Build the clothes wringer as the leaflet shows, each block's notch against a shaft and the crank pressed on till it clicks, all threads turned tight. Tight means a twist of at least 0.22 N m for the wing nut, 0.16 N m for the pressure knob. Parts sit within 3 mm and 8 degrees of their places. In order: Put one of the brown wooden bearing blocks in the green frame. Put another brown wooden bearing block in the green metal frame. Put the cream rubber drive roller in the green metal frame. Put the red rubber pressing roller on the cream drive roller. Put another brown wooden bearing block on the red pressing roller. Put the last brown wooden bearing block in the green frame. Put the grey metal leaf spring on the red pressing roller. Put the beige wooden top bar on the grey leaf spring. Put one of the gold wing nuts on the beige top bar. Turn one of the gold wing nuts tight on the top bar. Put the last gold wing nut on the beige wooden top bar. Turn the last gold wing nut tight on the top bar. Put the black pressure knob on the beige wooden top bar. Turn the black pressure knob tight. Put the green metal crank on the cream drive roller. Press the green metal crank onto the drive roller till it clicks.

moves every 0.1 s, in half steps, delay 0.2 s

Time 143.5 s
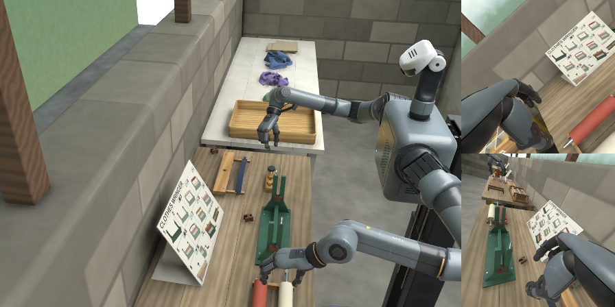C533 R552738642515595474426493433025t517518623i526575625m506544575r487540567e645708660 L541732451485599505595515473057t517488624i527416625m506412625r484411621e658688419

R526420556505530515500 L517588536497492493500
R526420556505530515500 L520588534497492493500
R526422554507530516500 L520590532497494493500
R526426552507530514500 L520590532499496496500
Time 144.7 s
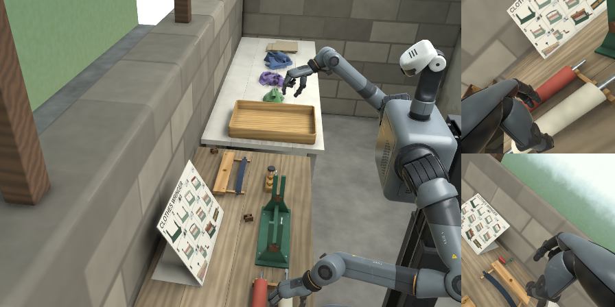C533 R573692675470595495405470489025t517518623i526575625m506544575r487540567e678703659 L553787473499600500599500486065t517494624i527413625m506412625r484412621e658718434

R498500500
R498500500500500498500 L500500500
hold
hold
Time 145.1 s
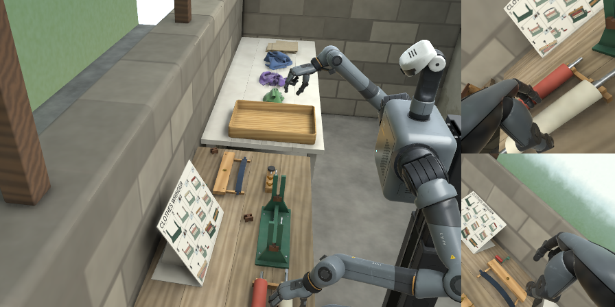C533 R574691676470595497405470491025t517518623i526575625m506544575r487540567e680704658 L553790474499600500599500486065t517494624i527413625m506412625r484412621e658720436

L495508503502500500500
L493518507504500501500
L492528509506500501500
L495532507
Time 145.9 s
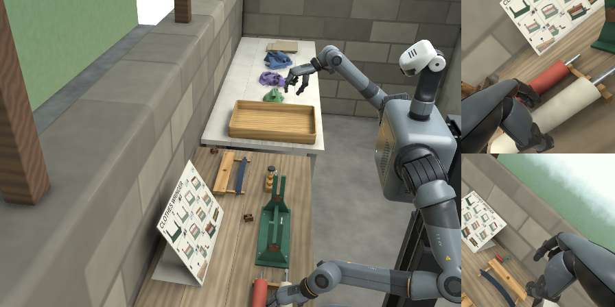C533 R574691676470595497405470491025t517518623i526575625m506544575r487540567e680704658 L552797476499600503599501487065t517494624i527413625m506412625r484412621e657723439

L500506500
hold
hold
hold
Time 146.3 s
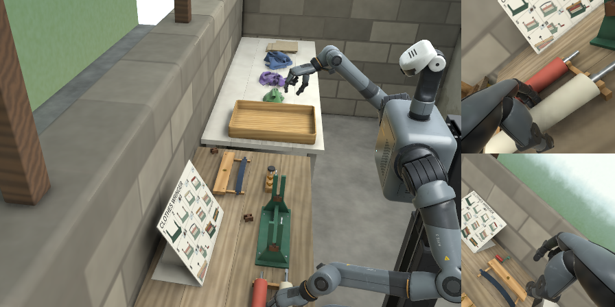C533 R574691676470595497405470491025t517518623i526575625m506544575r487540567e680704658 L552800476499600503599502486065t517494624i527413625m506412625r484412621e657725440

Lt500495500i500503500m500506500r500505500
Lt500489500i499509500m500511500r501511500
Lt500489500i499510500m500512500r501512500
Lt500489500i499510500m500512500r501512500
Lt500491500i499511499m500509500r501512500
Lt500496499i500504499m500502499r500501500
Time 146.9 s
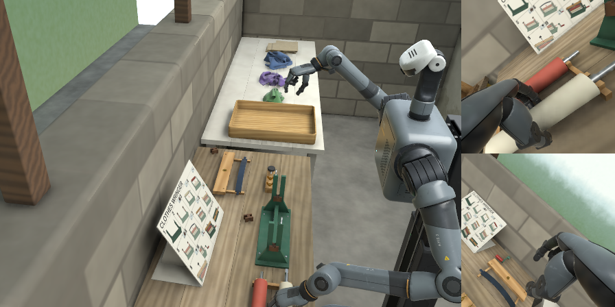C533 R574691676470595497405470491025t517518623i526575625m506544575r487540567e680704658 L552800476499600503599502486049t517486624i527420625m506421625r485421621e657725440

Lt501480496i499510498m500504498r500504499
Lt503465490i499516496m500508497r500506498
Lt504462488i498520495m500511497
Lt504461487i498523494m500514496r500506499
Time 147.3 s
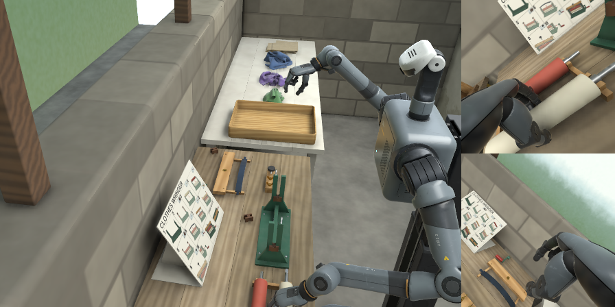C533 R574691676470595497405470491025t517518623i526575625m506544575r487540567e680704658 L551800476499600503599502486044t517484624i526424625m506424625r485424622e656725440

L500498498
L500492498
L500484498
L500472500
L500460500
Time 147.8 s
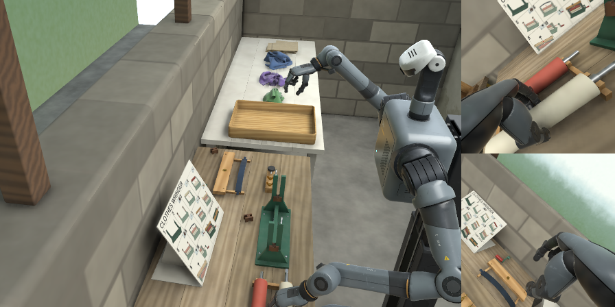C533 R574691676470595497405470491025t517518623i526575625m506544575r487540567e680704658 L552800476499600503599501486042t517482624i526424625m506424625r485424621e656724440

L500450500
L500446502
L500456502
L500472500
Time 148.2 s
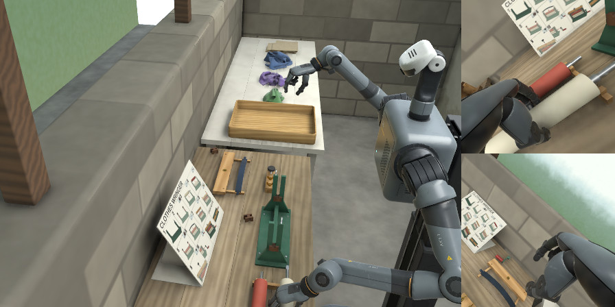C533 R574691676470595497405470491025t517518623i526575625m506544575r487540567e679704658 L552793475499600503599501486042t517482624i526425625m506424625r485424621e657722438

L500486500
hold
hold
L514486523
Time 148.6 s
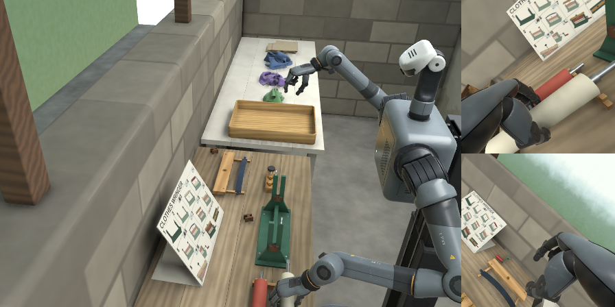C533 R574691676470595497405470491025t517518623i526575625m506544575r487540567e680704658 L552787475499600503599501487042t517482624i526425625m506424625r485424621e658720436

L531480551
L546472574e530512524
L556468588e533514531
L554466596
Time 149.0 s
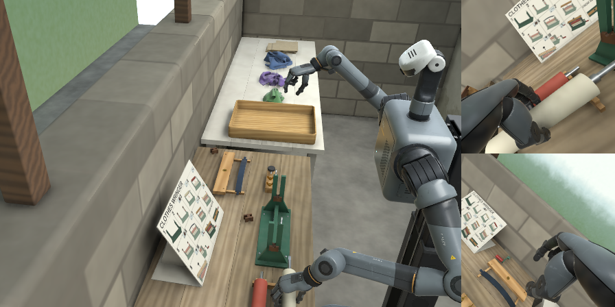C533 R574691676470595497405470491025t517518623i526575625m506544575r487540567e680704658 L555786480499600503599501487042t517482624i526425625m506424625r485424621e660721438

L550466598500502500500
L543462600
L541462602
L535460603
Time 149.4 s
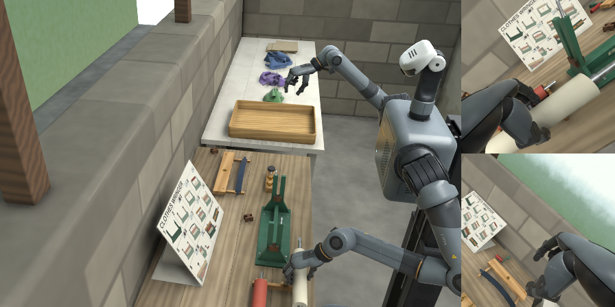C533 R574691676470595497405470491025t517518623i526575625m506544575r487540567e680704658 L566779500498600503599502486042t517482624i526425625m506424625r485424621e667725446

L529458603
L520456604
L514454605
L508454605
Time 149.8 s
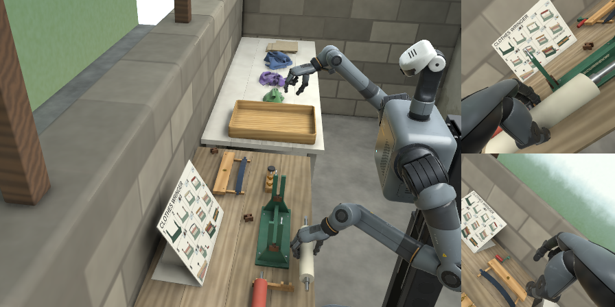C533 R574691676470595497405470491025t517518623i526575625m506544575r487540567e680704658 L574771521498600503599502486042t517482624i526425625m506424625r485424621e667732458

L504452605e435538569
L498450604e402534554
L490450602e380528552
L484450601500500500500e387516567
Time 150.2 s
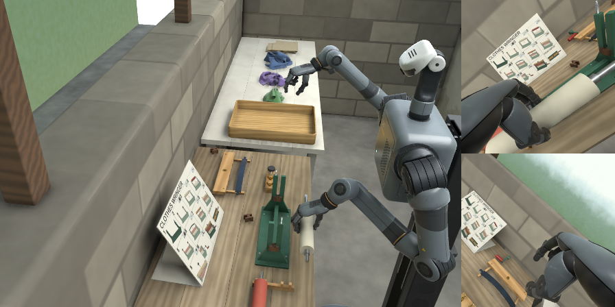C533 R574691676470595497405470491025t517518623i526575625m506544575r487540567e680704658 L576762544499600503599502486042t517482624i526425625m506424625r485424621e658741474

L482448600e417506590
L476446599e436496599
L466446589e416484583
L442448556e393476544
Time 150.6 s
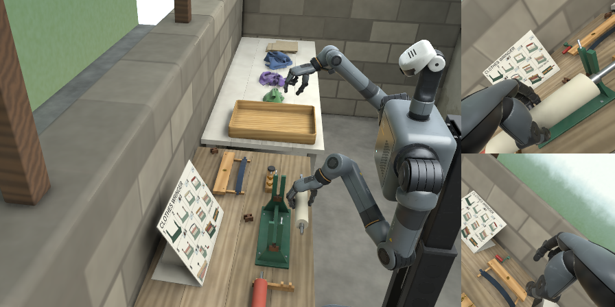C533 R574691676470595497405470491025t517518623i526575625m506544575r487540567e680704658 L573752566498600502599502486042t517482624i526425625m506424625r485424621e635744489

L421458519e390474509
L417484486e426482483
L431508468e467494471
L462522474e491502472
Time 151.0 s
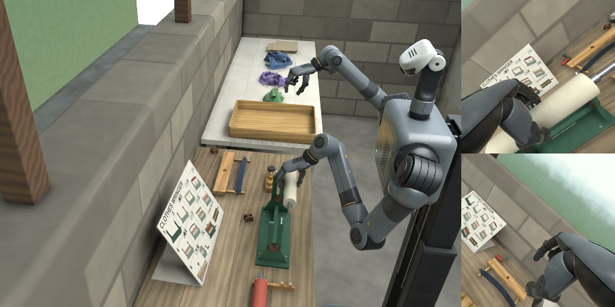C533 R574691677470595497405470492025t517518623i526575625m506544575r487540567e680704658 L562742580499600502599502486042t517482624i526425625m506424625r485424621e614740501

L489524492e493502474
L502516500e493500482
hold
Lt505461487r500507498
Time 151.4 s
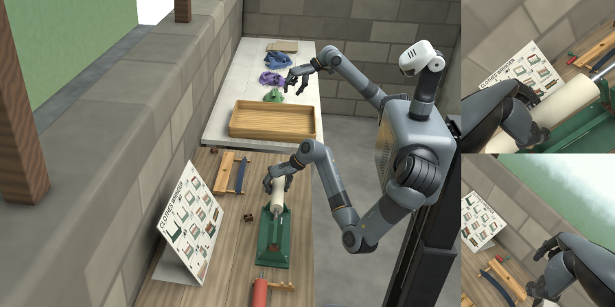C533 R574691676470595497405470491025t517518623i526575625m506544575r487540567e679704658 L553747575499600502599501486042t517482624i526425625m506424625r485424621e610739496

hold
hold
hold
hold
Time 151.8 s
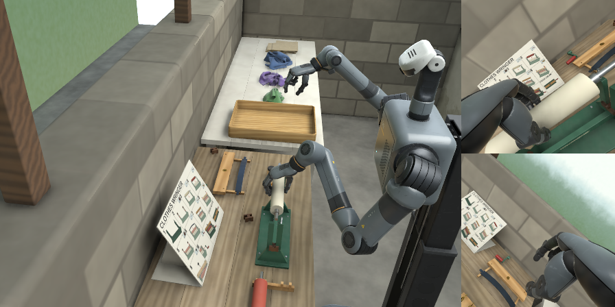C533 R574691676470595497405470491025t517518623i526575625m506544575r487540567e680704658 L553748576499600502599502486042t518482624i526425625m506424624r485425621e609739495

L502494498
hold
L502494498
hold
L502494500
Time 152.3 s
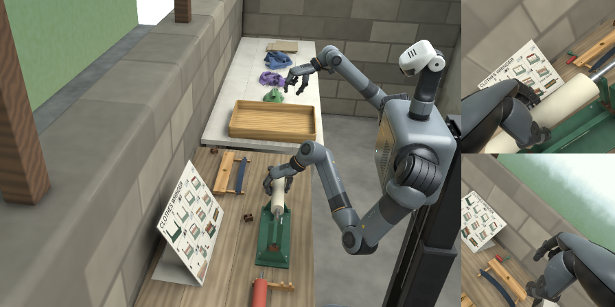C533 R574691676470595497405470491025t517518623i526575625m506544575r487540567e680704658 L553748575499600502599502486041t518482624i526425625m506424624r485425621e609739495

L502500502
L506510503502504498500e494500487
L506518503e488498477
L502522500e481494474
L500516500e482492478
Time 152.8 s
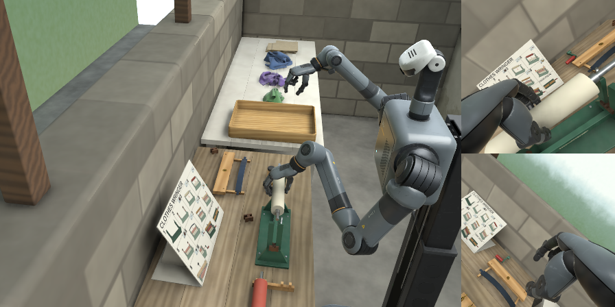C533 R574691676470595497405470491025t517518623i526575625m506544575r487540567e680704658 L553749576499600503599501485041t518482624i526425625m506424624r485425621e609739494

L500506498e490496488
hold
hold
hold
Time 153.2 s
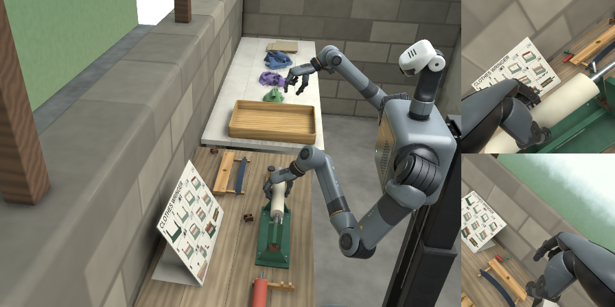C533 R574691676470595497405470491025t517518623i526575625m506544575r487540567e680704658 L553753576500600503599501484041t518482624i526425625m506424624r485425621e606738490

L502494500500502498500
Lt502461487m500513497r500505499e489496494
L500496498e484494489
L500500498e484492489
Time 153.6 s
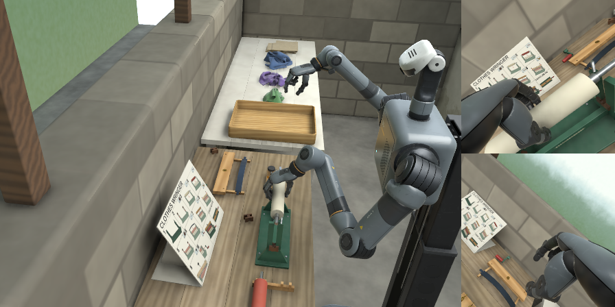C533 R574691676470595497405470491025t517518623i526575625m506544575r487540567e680704658 L554753576501600504599500483041t518482624i526425625m506424624r485425621e606738490

L502502498e488494489
L502502500
L502504500
L500506500
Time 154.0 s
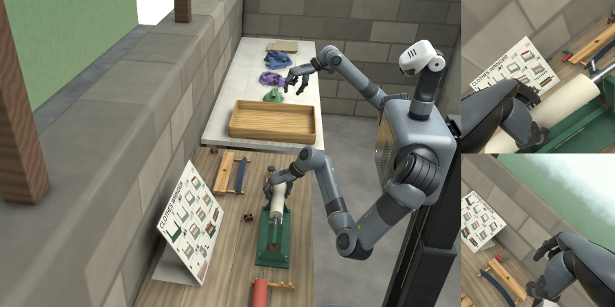C533 R574691676470595497405470491025t517518623i526575625m506544575r487540567e680704658 L554755576501600504599500483041t517482624i526425625m506424625r485424621e603736487

L500506498
L502504498
hold
hold
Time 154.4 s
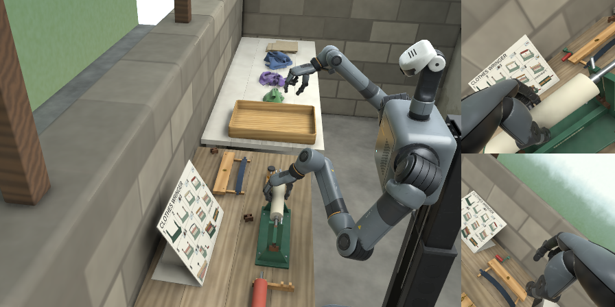C533 R574691676470595497405470491025t517518623i526575625m506544575r487540567e680704658 L554756576501600503599500483041t517482624i526425625m506424625r485424621e603737487

hold
L502508500500502500500
L502522500
L500534500
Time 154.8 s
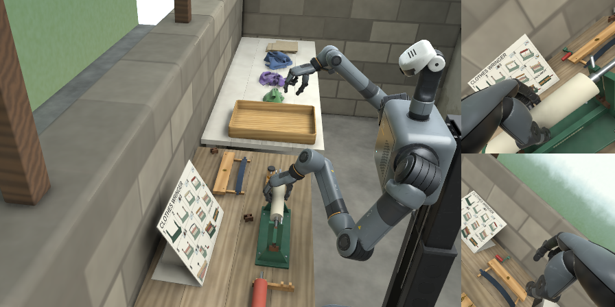C533 R574691676470595497405470491025t517518623i526575625m506544575r487540567e680704658 L554757576501600504599500483041t517482624i526425625m506424625r485424621e603737487

L500542500
L502546500
L502546500
L500544500498500502500
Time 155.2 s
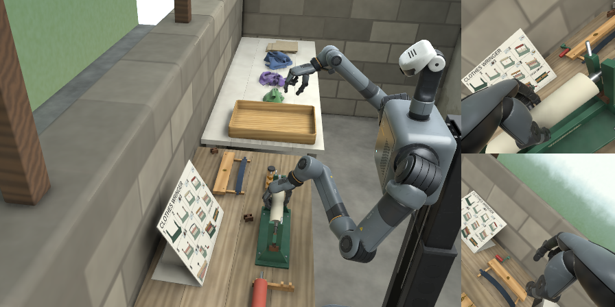C533 R574691676470595497405470491025t517518623i526575625m506544575r487540567e680704658 L554766577501600503599500483041t517482624i526425625m506424625r485425621e605737486

L500542500e501500496
L502534500e499500496
L502524500
L500510500
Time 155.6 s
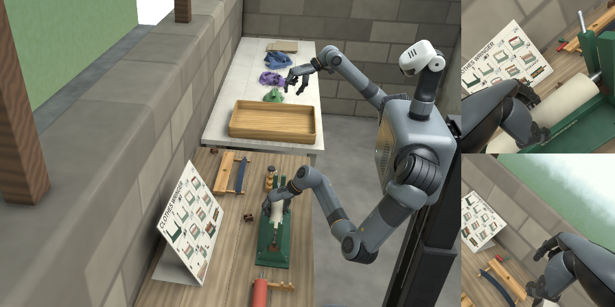C533 R574691676470595497405470491025t517518623i526575625m506544575r487540567e680704658 L554777577500600502599500483042t517482624i526425625m506424625r485425621e606738485

hold
hold
hold
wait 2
L498494500
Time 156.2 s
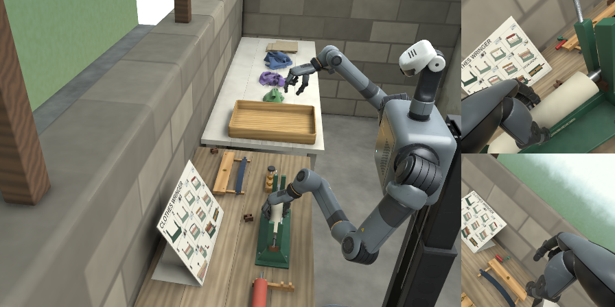C533 R574691676470595497405470491025t517518623i526575625m506544575r487540567e680704658 L554779577501600502599500483042t517482624i526425625m506424625r485425621e607738485

hold
L500494500
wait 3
L500494500498502500500
hold
L500494498498500502500
L500496498496500501500
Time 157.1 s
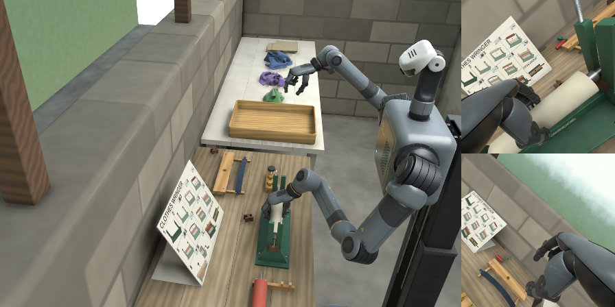C533 R574691676470595497405470491025t517518623i526575625m506544575r487540567e680704658 L554779577501600502599500483042t517482624i526425625m506424625r485425621e606738485

L500496498496502501500
L500496498496502501500m500514495r500505499
L500496498
L502498500498500502500
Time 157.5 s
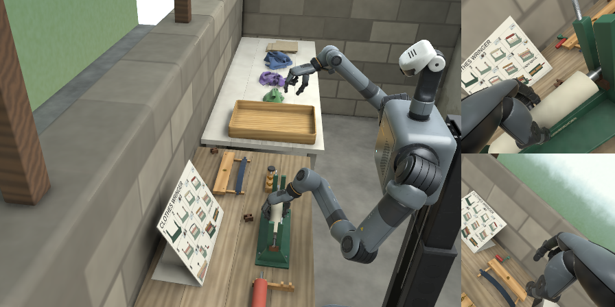C533 R574691676470595497405470491025t517518623i526575625m506544575r487540567e680704658 L553779577500600499599500483041t517482624i526425625m506424625r485425621e606738486

L502502500
L500506500
L500506500
L500504500
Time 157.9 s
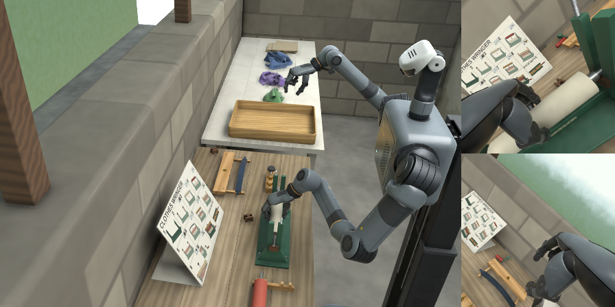C533 R574691676470595497405470491025t517518623i526575625m506544575r487540567e680704658 L553781577499600498599500483041t517483624i526425625m506425625r485425621e606738486

L500502498
L500502498
hold
L502496500
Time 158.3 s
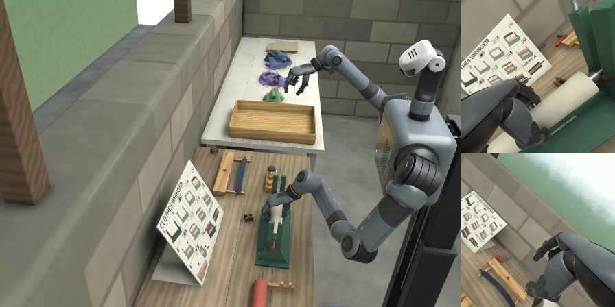C533 R574691676470595497405470491025t517518623i526575625m506544575r487540567e680704658 L553782576499600498599500483041t517483624i526425625m506425625r485425621e606738486

hold
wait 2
L500500500t501470492i499517497m500510497r500503500
Lt500489498i500506499m500504499r500501500
Lt500501500i500499500m500499500r500499500
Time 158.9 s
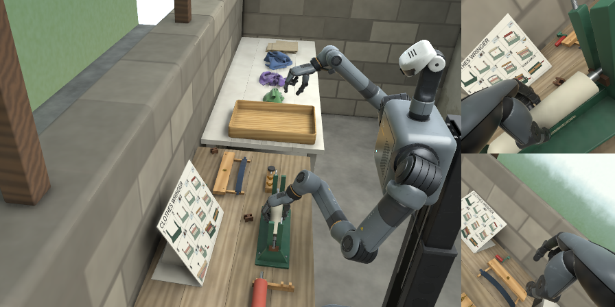C533 R574691676470595497405470491025t517518623i526575625m506544575r487540567e679704658 L553782576499600498599500483041t517483624i526425625m506425625r485425621e606738486

Lt500501500i500499500m500499500r500499500
Lt500501500i500498500m500498500r500498500
Lt500501500i500498500m500498500r500497500
Lt500505500i501494500m500495500r499494500
Lt500510500i501490500m500490500r499489500
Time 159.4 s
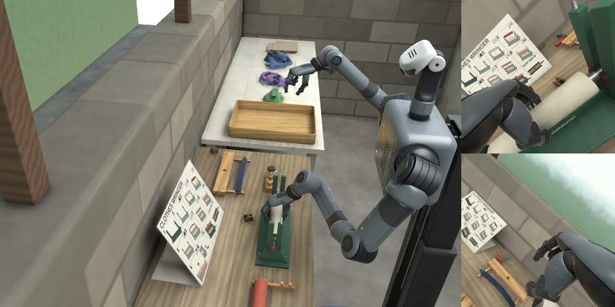C533 R574691676470595497405470491025t517518623i526575625m506544575r487540567e679704658 L553782577499600498599500483046t517486624i526423625m506423625r485424621e606738486

Lt500508500i501492500m500492500r499491500
Lt500504500i500496500r500496500
hold
Lt500499500
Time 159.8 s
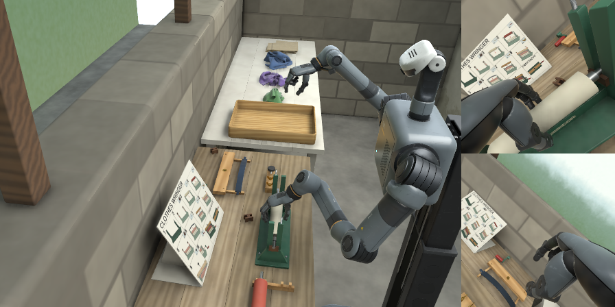C533 R574691676470595497405470491025t517518623i526575625m506544575r487540567e680704658 L553782577499600498599500483063t517493624i527414625m506414625r484414621e606738486

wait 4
L500498500
L500490500
L500476498
L500454498
L500434498
